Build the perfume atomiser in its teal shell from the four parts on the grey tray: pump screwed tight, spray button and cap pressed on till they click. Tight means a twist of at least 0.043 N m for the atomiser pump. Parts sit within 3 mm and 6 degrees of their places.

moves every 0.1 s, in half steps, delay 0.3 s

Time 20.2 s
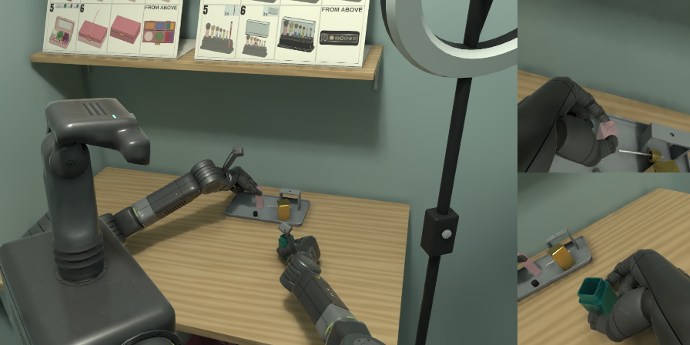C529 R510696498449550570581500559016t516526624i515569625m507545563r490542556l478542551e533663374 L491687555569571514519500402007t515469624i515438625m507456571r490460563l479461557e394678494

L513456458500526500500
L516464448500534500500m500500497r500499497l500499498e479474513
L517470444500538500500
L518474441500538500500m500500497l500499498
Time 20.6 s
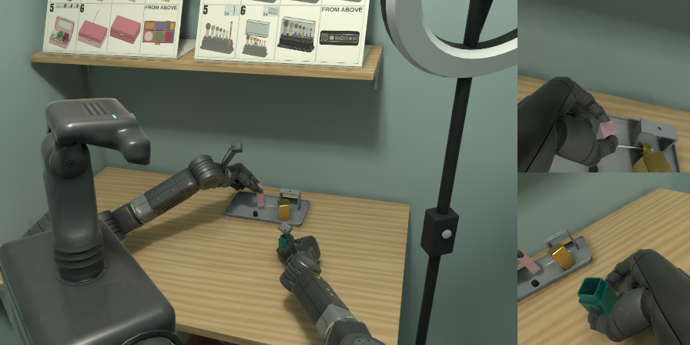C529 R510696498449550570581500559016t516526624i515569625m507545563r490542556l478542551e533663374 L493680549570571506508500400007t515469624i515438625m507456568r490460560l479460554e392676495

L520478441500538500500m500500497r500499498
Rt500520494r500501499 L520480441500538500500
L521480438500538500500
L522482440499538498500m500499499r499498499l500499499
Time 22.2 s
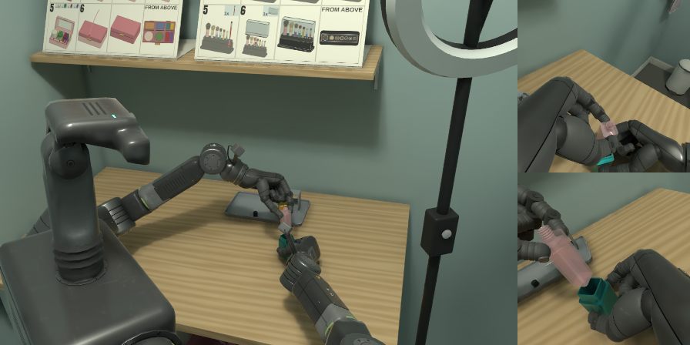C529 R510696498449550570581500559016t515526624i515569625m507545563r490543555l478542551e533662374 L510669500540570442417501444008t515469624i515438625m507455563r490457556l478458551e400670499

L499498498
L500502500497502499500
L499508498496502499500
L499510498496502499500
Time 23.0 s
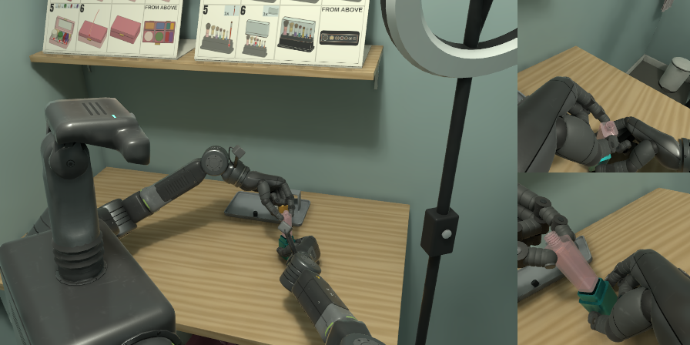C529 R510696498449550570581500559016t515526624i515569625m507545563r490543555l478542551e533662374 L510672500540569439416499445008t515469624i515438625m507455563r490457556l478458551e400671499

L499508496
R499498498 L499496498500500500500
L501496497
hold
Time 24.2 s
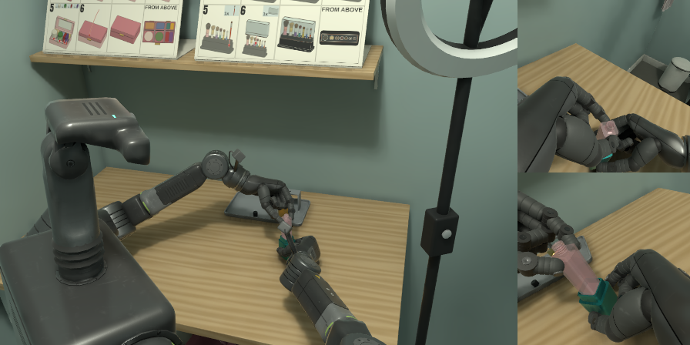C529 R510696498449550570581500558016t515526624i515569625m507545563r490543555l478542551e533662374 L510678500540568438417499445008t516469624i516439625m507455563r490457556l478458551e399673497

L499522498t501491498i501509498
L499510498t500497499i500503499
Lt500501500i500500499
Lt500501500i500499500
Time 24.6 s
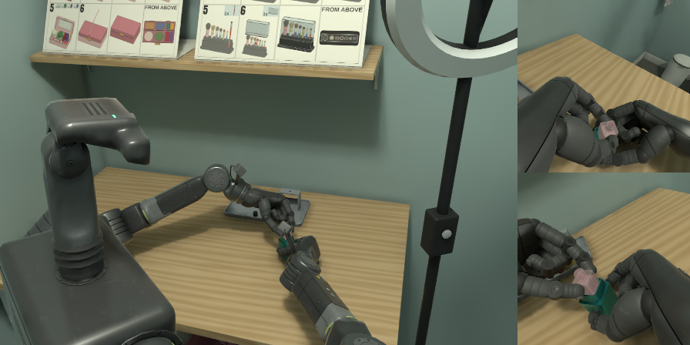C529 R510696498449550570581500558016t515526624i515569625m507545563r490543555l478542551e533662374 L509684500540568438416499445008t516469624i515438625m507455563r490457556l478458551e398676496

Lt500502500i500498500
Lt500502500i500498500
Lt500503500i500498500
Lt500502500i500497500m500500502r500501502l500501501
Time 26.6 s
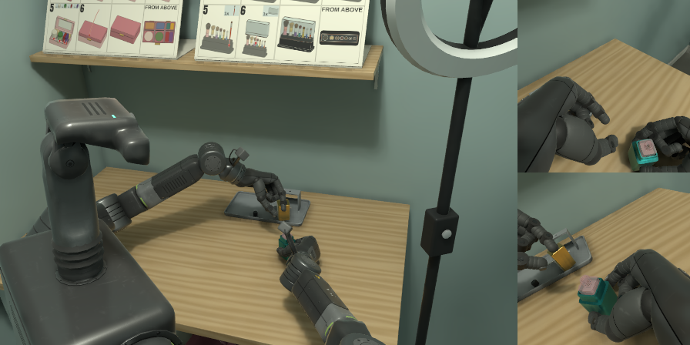C529 R510696498449550570581500559016t515526624i515569625m507545563r490543555l478542551e533662374 L505677517539584461431499428006t515468624i516438625m506457574r490460566l479461559e398666501

L496500556516474524500i499497501m500500501r500500501l500500501
L496504556516474524500
L494506557515472525500
L496510556515472525500
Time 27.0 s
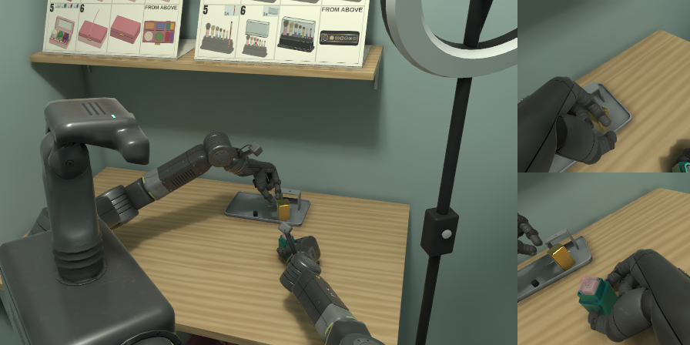C529 R510696498449550570581500559016t515526624i515569625m507545563r490543555l478542551e533662374 L503677533529594482449499414005t515468624i515438625m506457574r490460566l479461559e404662503

L498516556513474527500
L497522554511474528500
L498530545509474527500
L500536532508476523500
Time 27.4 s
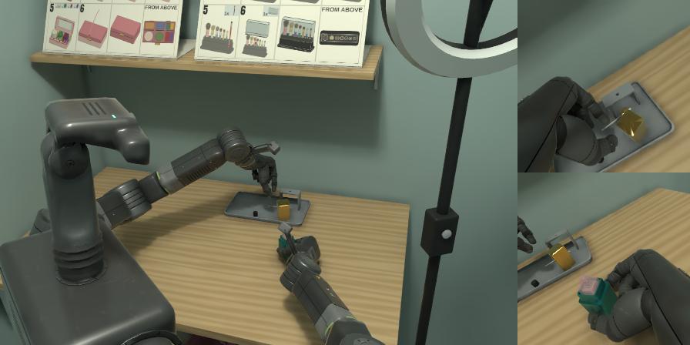C529 R510696498449550570581500559016t515526624i515569625m507545563r490543555l478542551e533662374 L501681546512599495467499406006t515469624i515438625m506456575r490460566l478461560e414659504

L501524515505486515500
hold
L499498498
L499498498502500499500
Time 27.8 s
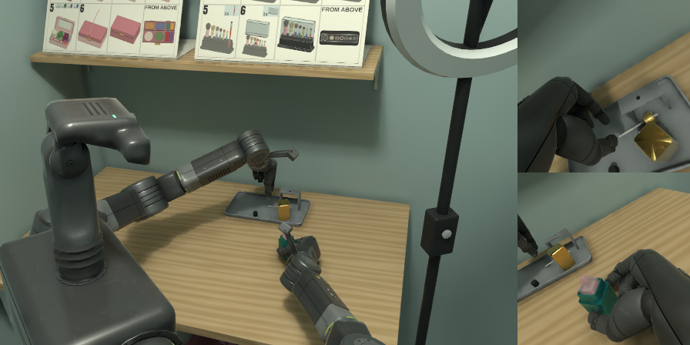C529 R510696498449550570581500559016t515526624i515569625m507545563r490543555l478542551e533662374 L501687552498600500481499402006t515469624i515438625m506456575r490460566l478461560e423657502

hold
hold
L499518498
L497538499
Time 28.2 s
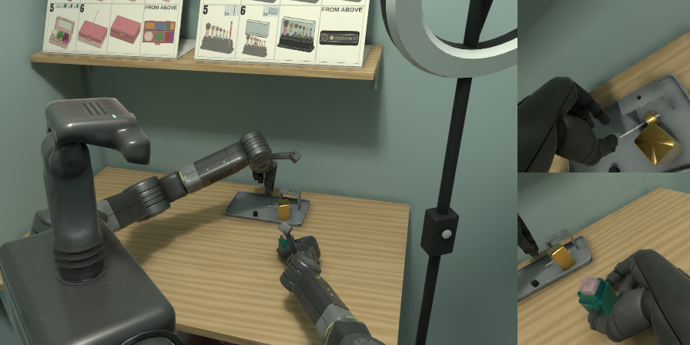C529 R510696498449550570581500559016t515526624i515569625m507545563r490543555l478542551e533662374 L501687552499600500481500402006t515469624i515438625m506456575r490460566l478461560e423657502

L497544499
L499536498t500498500i500502500
L499528498t500496500i501504500
L499518498t500496500
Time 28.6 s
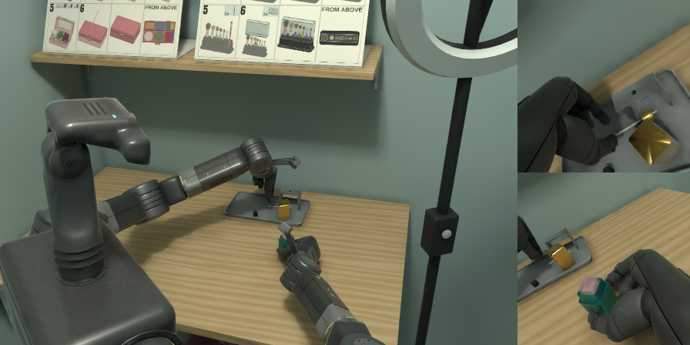C529 R510696498449550570581500559016t515526624i515569625m507545563r490543555l478542551e533662374 L500695553499600500481500402006t515469624i515438625m506456575r490460566l478461560e423660501

L499508498t500496500i501504500
Lt500497500i500504500
Lt500497500i500504500
Lt500496500i500504500
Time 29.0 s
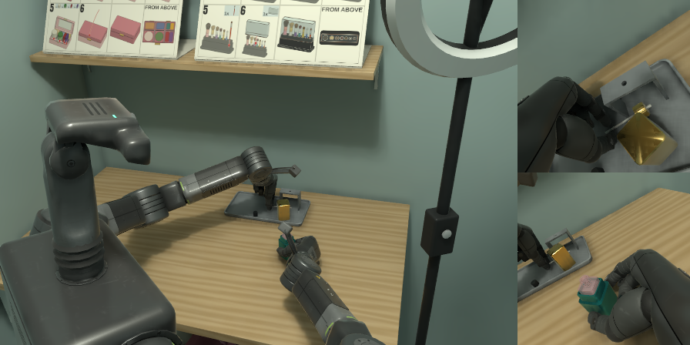C529 R510696498449550570581500559016t515526624i515569625m507545563r490543555l478542551e533662374 L500698553499600500481500402000t515464624i516442625m506457575r490460566l478461560e422662501

Li500504500
hold
Lt500497499i501504499m500500499r500500499l501500499
Lt500495498i501505498m500500497r500500497l501500497
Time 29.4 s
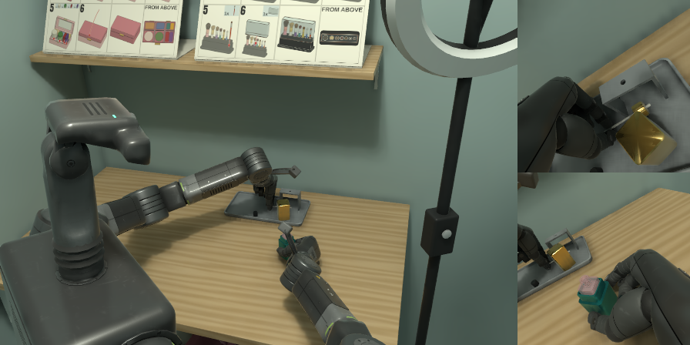C529 R510696498449550570581500559016t515526624i515569625m507545563r490543555l478542551e533662374 L500699553499600500481500402000t515461624i516446626m506457575r490460566l478461560e422662501

Lt500493498i501506498
Li501506498m500500497r500500497l500500497
Lm500500497r500500497
Lt501494498m500500497l500499498
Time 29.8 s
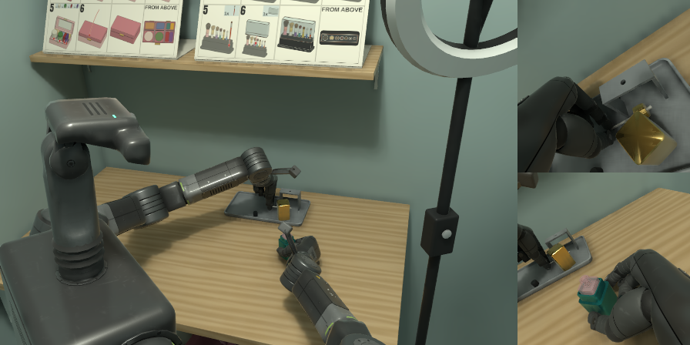C529 R510696498449550570581500559016t515526624i515569625m507545563r490543555l478542551e533662374 L500699553499600500481500402000t515461624i517447626m506456572r490460564l479461557e422662501

hold
Lm500500497r500499498l500499498
L497498499500502500500
L489496499500504500500
L481494500500506500500e475494508
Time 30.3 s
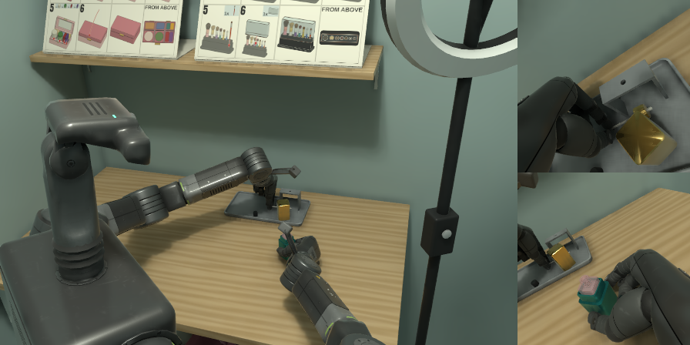C529 R510696498449550570581500559016t515526624i515569625m507545563r490543555l478542551e533662374 L500699553499600500481500402000t515460624i517447626m506456568r490460561l478460555e422662501

L475494502500506500500
L472494505500504500500
L471498508
L472498510500502500500
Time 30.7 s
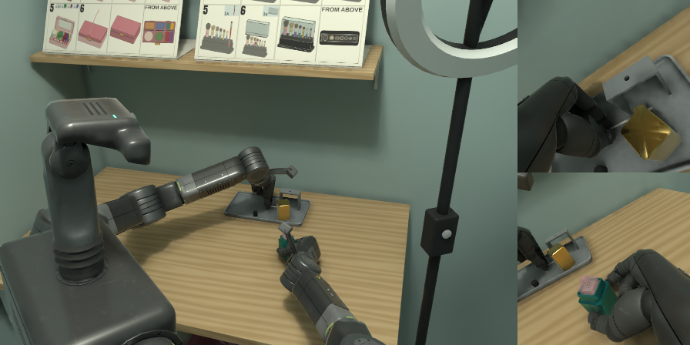C529 R510696498449550570581500559016t515526624i515569625m507545563r490543555l478542551e533662374 L497698553498600501477500403000t515460624i517447626m506456566r490459559l478460554e418661502

L468498513
L468496517
L467496520
L470498517t501496499i500505499
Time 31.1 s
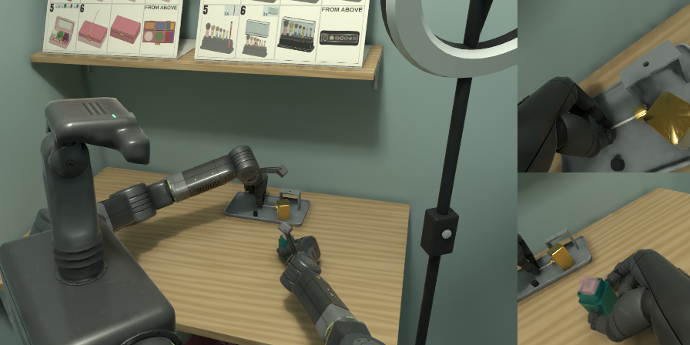C529 R510696498449550570581500559016t515526624i515569625m507545563r490543555l478542551e533662374 L491698556498600500476500403000t515460624i517447626m506456566r490459559l478460554e412661503

L480498509t500499500i500502500
L492496503t500501500i500500499
Lt500501500i500499500
Lt500501500i500497500
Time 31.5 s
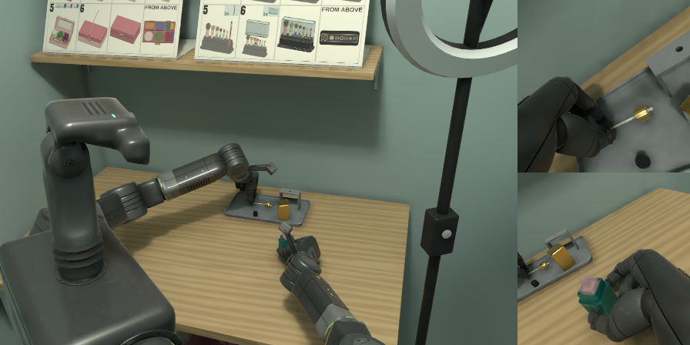C529 R510696498449550570581500559016t515526624i515569625m507545563r490543555l478542551e533662374 L485698559498600500476500403000t515460624i516446626m506456566r490459559l478460554e407661504

Lt500501499i499494500
Lt500505499i499489500m500500501r500500501l500500501
Lt500507500i498484500m500500504r500500502l501501502
Lt500504500i499491499m500500506r500500503l501501504
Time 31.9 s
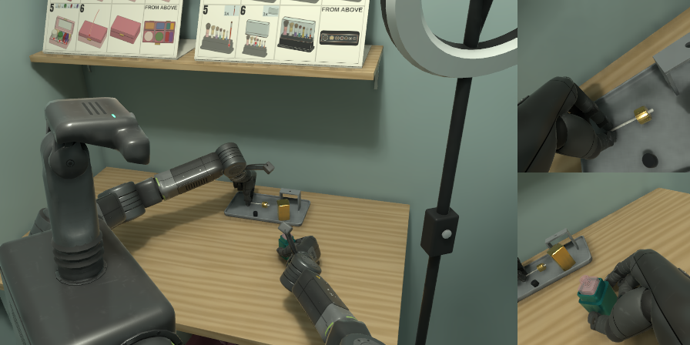C529 R510696498449550570581500559016t515526624i515569625m507545563r490543555l478542551e533662374 L484698560498600500476500403000t515464625i517447626m506456566r490459559l478460554e407661504

Li499498499m500500502r500499503l501501504
Li500503499m500500502r500500503l500500503
Lm500500502l500500502
Li500501500r500500502
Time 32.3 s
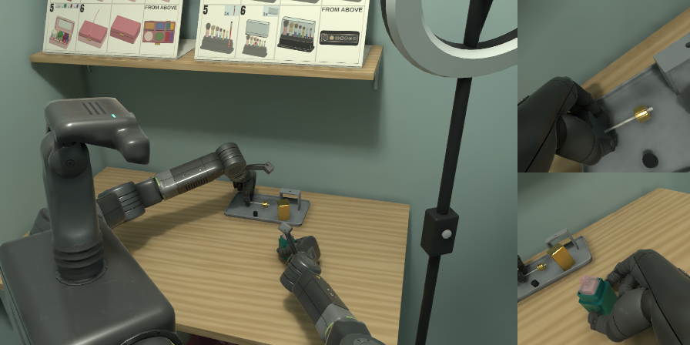C529 R510696498449550570581500559016t515526624i515569625m507545563r490543555l478542551e533662374 L484698560498600500476500403008t515469624i515435626m507457571r490459562l479461557e407661504

Lm500500502r500501501
Lr500501501
L501494497t500504500i500497500
L505478496501500502500t500508500i500493500
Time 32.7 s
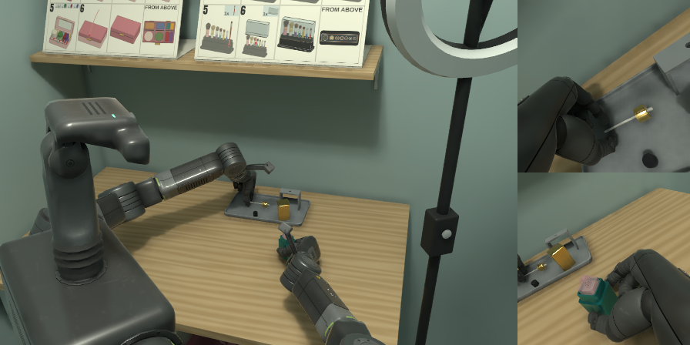C529 R510696498449550570581500559016t515526624i515569625m507545563r490543555l478542551e533662374 L484698560498600500476500403007t515469624i515437625m507457574r490460566l479461559e407661504

L515460493502500506500i500493500
L535452486506504517500
L556458477508510529500
L565470474510512535500
L561482475511510532500
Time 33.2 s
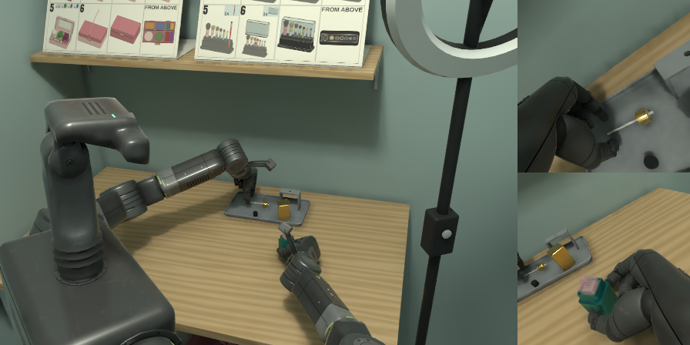C529 R510696498449550570581500559016t515526624i515569625m507545563r490543555l478542551e533662374 L488692559493600502475500403018t515476624i515430625m507457574r490460566l479461559e413658504

L537490483509506520500
hold
hold
hold
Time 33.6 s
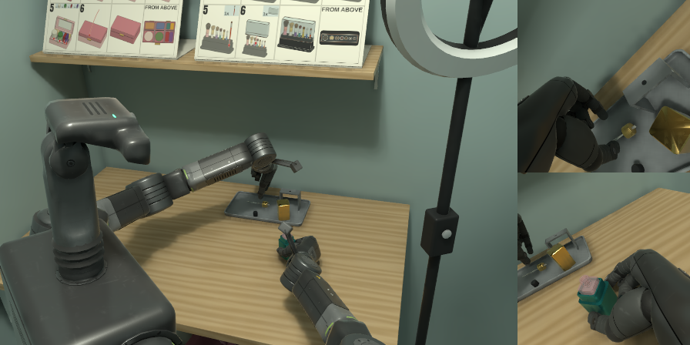C529 R510696498449550570581500559016t515526624i515569625m507545563r490543555l478542551e533662374 L499688555473596509468500405018t515476624i515430625m507457574r490460566l479461559e430654501

L501498497
hold
L499508498500502500500
L494526500
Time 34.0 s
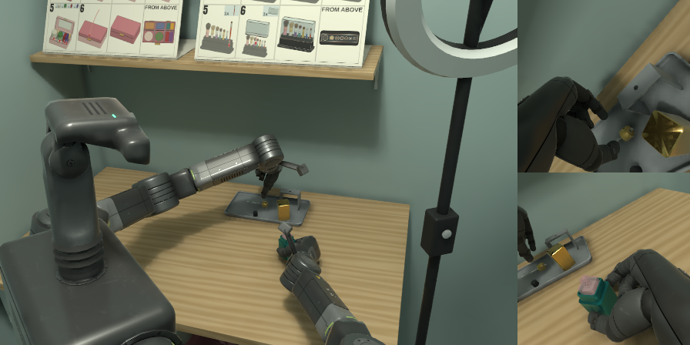C529 R510696498449550570581500559016t515526624i515569625m507545563r490543555l478542551e533662374 L498688555472596510468500405018t515477624i515430625m507457574r490460566l479461559e430654501

L490540501497502499500
L492538501
L494530500t500495500i499505500
L496520499
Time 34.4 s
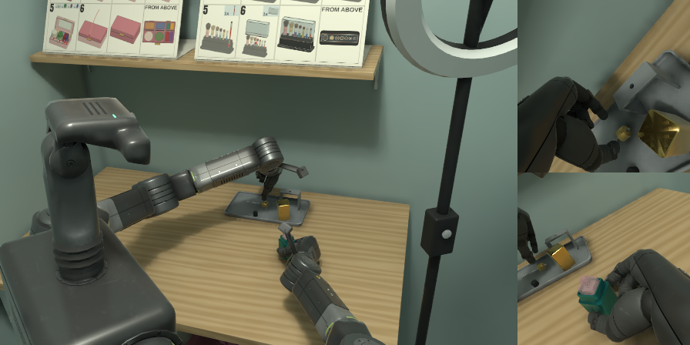C529 R510696498449550570581500559016t515526624i515569625m507545563r490543555l478542551e533662374 L498693555472596509467500406018t515477624i515430625m507457574r490460566l479461559e428656501

L496514499i500505500e496500501
Lt500497500i501506500
L499498498t500497500
Lt500497500i500506500
